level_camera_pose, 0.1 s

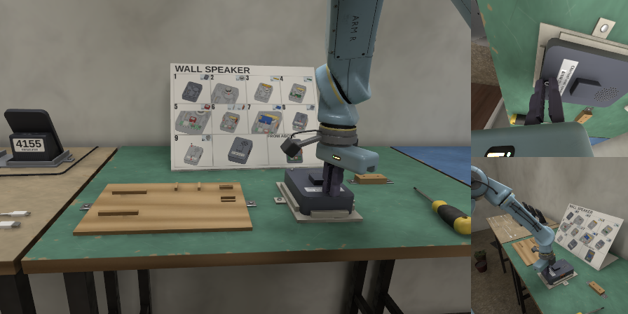R 185 231 533, 1 100 0, -51 0 86, 7. Base. Camera 1091, 1 31 95, 100 -3 0
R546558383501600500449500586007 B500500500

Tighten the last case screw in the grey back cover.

R547558384501600500493500600000
